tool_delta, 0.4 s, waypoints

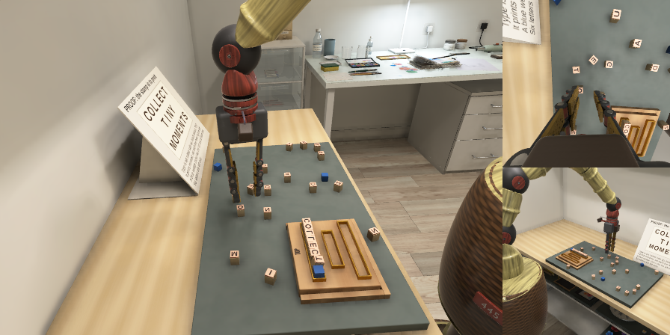R -28 381 536, 0 100 -1, 99 0 16, 32. Camera 472, -2 53 85, 100 5 0

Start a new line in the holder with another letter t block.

R554477518501501496500
